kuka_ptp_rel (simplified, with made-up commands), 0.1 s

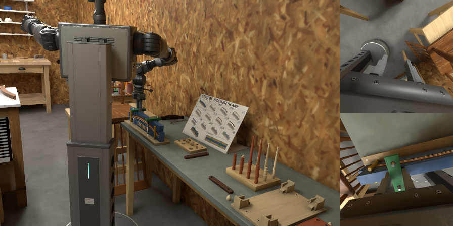R joints 78 16 -109 86 -67 -10 37, 505 -137 132, 0 0 -100, -84 -54 0, 31. L joints 106 46 -117 121 -71 2 53, 447 315 308, 0 0 -100, 95 -32 0, 48. Torso joints 895. Base. Camera -1454 -441 667, 96 4 -27, 6 -100 5

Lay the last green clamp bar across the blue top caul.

R: PTP_REL {A1 -0.03, A2 0.01, A3 0.00, A4 0.13, A5 0.02, A6 -0.12, A7 0.10}
R: GRIP(43.6)
L: PTP_REL {A1 0.01, A2 0.01, A3 0.00, A4 0.05, A5 -0.01, A6 -0.01, A7 0.04}
